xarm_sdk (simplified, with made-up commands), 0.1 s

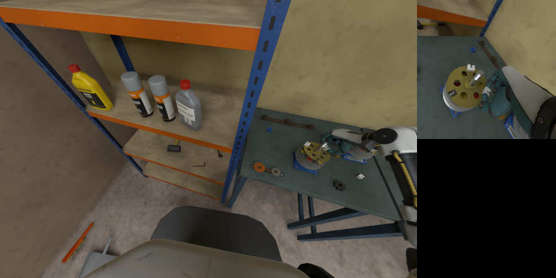R 485 -438 100, -2 9 -100, 92 38 2, 7, tips 19 31 107, 18 60 109, 7 45 63, -10 43 56, -22 42 51. Base. Head 9 51. Camera 79 7 604, 60 10 -79, 15 -99 -1
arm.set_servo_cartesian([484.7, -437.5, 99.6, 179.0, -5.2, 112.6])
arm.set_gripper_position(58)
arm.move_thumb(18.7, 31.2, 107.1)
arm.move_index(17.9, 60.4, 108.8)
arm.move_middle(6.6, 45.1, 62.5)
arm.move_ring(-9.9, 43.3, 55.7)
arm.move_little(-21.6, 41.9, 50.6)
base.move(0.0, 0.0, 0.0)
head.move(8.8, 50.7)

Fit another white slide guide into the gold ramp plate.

arm.set_servo_cartesian([484.7, -436.9, 91.0, 179.2, -4.3, 114.1])
arm.set_gripper_position(0)
arm.move_thumb(19.9, 52.5, 94.4)
arm.move_index(23.2, 37.9, 93.3)
arm.move_middle(6.6, 45.1, 62.4)
arm.move_ring(-10.0, 43.5, 55.5)
arm.move_little(-21.2, 41.9, 50.4)
base.move(0.0, -0.1, 0.0)
